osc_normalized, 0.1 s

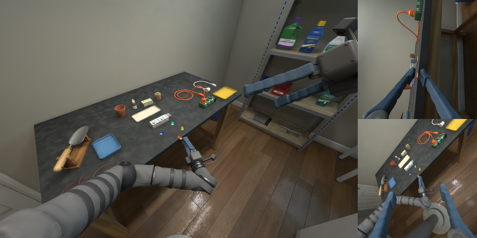R 420 -213 1255, 47 49 -73, 27 -87 -41, 124. L 575 -3 866, 93 37 -5, -6 1 -100, 13. Camera 104 5 1435, 76 5 -65, 6 -100 0

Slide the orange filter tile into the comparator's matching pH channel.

[0.000, 0.000, 0.000, 0.000, 0.000, 0.000, -1.00, 0.003, 0.003, -0.005, 0.002, -0.016, 0.001, 0.79]
